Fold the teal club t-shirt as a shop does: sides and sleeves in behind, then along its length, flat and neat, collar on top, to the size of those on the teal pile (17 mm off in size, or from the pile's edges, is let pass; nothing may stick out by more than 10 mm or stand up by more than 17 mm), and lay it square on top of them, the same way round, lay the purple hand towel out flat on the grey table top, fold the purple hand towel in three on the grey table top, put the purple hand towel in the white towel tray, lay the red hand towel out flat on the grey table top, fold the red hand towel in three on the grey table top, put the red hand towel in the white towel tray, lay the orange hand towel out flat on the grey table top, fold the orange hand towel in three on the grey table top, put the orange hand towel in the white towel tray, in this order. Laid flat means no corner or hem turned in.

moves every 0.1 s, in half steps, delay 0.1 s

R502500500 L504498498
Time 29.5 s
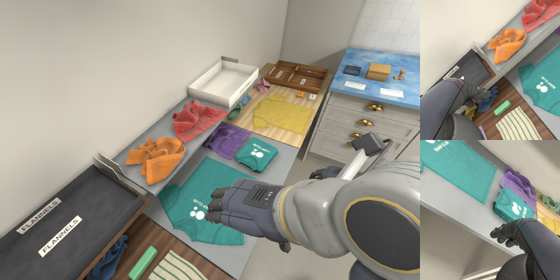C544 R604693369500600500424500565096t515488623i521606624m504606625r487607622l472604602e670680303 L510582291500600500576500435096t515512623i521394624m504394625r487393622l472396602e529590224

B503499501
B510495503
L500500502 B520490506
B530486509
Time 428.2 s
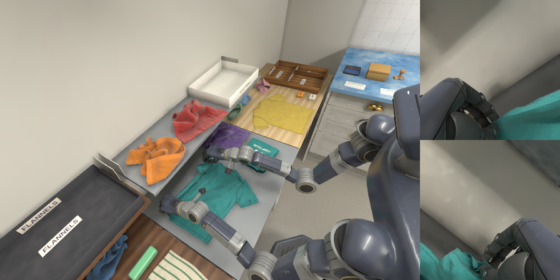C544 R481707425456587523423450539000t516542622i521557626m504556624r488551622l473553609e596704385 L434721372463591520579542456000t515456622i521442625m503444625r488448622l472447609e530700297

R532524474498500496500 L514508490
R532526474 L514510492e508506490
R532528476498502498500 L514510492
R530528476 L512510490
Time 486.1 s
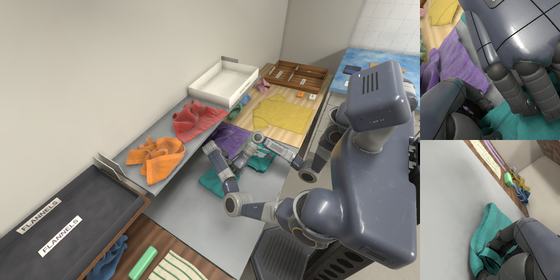C544 R517734422467594495439475425015t515534623i521564625m504565625r488560622l472561609e607713406 L498734442481598499437487423016t514467624i521436625m504436625r488441622l472439609e513684352

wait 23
R500504498496502502500t500496501 L500504496498500502500
R500504498494502504500i500499500m500498500r500504500l500504500 L498504494i500501501m500501500r500496500l500496500
R500506498494500506500t501501500i500498499m500499500r500499500l501500500 L498504494496500502500t501498500i499500500r500499500l501500500
R500506498492500506500t501507499i500495499m500498500r500499500 L498504494496500504500t501492498i500504499m500503499r500501500
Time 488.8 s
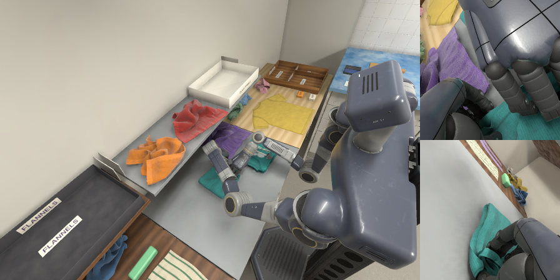C544 R517734422465593493439471426016t515533623i521563625m504565625r488562622l472563609e608713405 L498734441480598499437486424016t514467624i521436625m504437625r488439622l472437609e513683352

R500508496492500506500t502514496i500492498m500497499l500498500 L498504494496500504500t502484495i500508497m500505498l500503500
R500506496492500506500t502517494i500490497m500495498r500499500l500499500 L498504494496500502500t502482493i500509497m500506498
R502504498492500506500t502515494i500490497m500495498r500498500l500498500 L500502494496500502500r500501500
R502504498494500506500 L500502496496500504500t502488495r500501500l500501500
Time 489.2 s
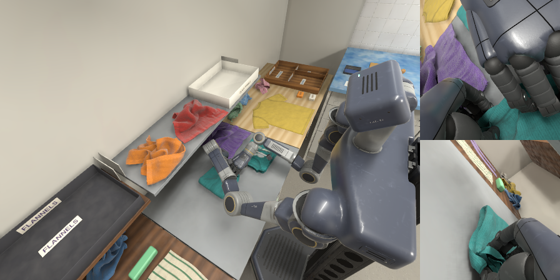C544 R517734422460591487441464428005t515541622i521560625m504562624r488560622l473561609e609713405 L497734441478598496437483424003t515458621i521440624m504440624r488441622l472439609e512683352

R502504498494500506500 L500502496496500504500i499506498
R502504498492498504500i499490497r500499500 L500502496496500502500i499507498m501504499r500501500
Rm500496499l500499500
Rr500499500 Lt502488496
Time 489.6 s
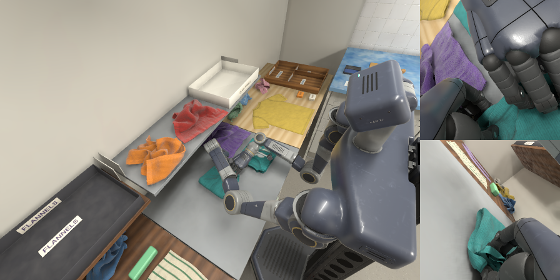C544 R517735422457588482443458430005t515541621i521560625m504561624r488558622l473560609e609713405 L497734441476597493438480425003t515458621i520440624m504440624r488442622l472440609e512682353

R500502498500500500500t503513495 Lr500501500l500501500
Rr500498500 Li500508498m500504499
Ri499489497 Lt502487495m500505499r500501500l500501500
Rm500496499 Lm500505498r500501500l500501500
Rl500499500 Li500509497m500506498r500502500l500501500
Rt503514495i500489496m500495499 Lt502486494
Rr500499499l500499500
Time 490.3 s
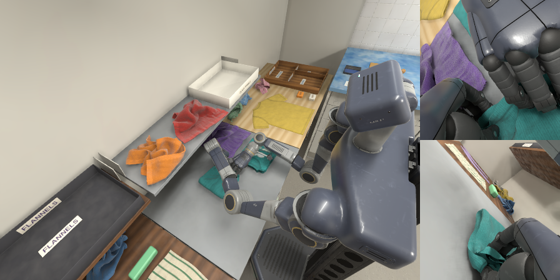C544 R517734422456588482443457430004t515541622i521560625m504560625r487556621l473557609e609713405 L497734441476597493438480425002t515458622i521441624m504441625r488445622l472443609e512682353

Ri500488496r500498499l500499500 Li499509497l500501500
Rt503515494m501495498l500499500
hold
R502498494504502500500l500499500 L500500494502500502500e494500492
R500490490510504502500r500499500 L498490490506500506500
R498482486516504504500 L496482486510502508500
R498476484518504506500t502513495i499490496 L496476486512502508500t502488496i500508498
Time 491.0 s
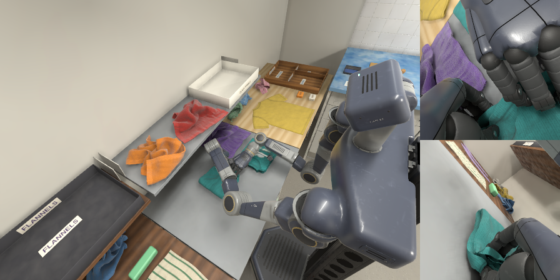C544 R516733421455588487442460429004t515541622i521559625m504560625r487555621l472556609e611713403 L496733440473596496438480424001t515457622i521441625m504442625r488445622l472443609e511684349

R498474484518506506500t501507498i499493498m500498499 L498476486512502510500t501495498i500505499m501503499
R498476486516506506500t501504499i499495498 L498476488512502510500t501497499i500504499m500502499r500501500
R498476488516504506500t501505499 L496478488512502508500t501496499l501501500
R498478488518504504500i500494498 L496478488512504508500
